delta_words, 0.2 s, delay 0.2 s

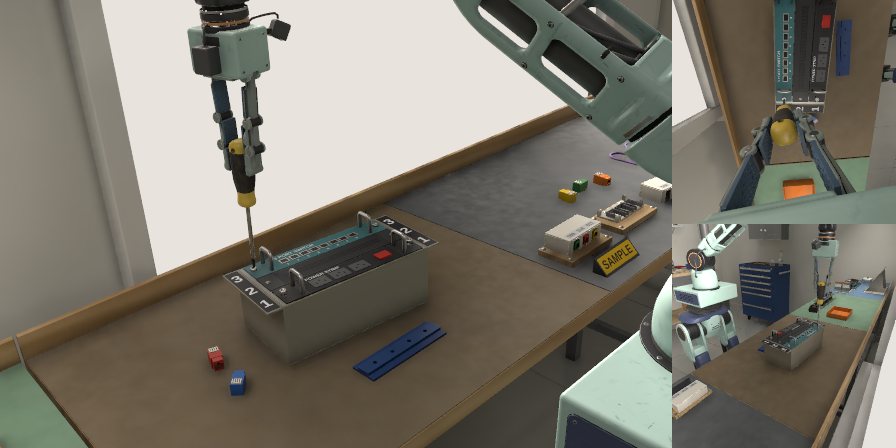R -157 345 943, 0 100 -1, 77 0 -64, 31. Base. Camera 639, -3 44 90, 100 6 0

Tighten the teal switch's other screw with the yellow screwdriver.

R left 3 away 1 ccw 36 close 31 B500500500
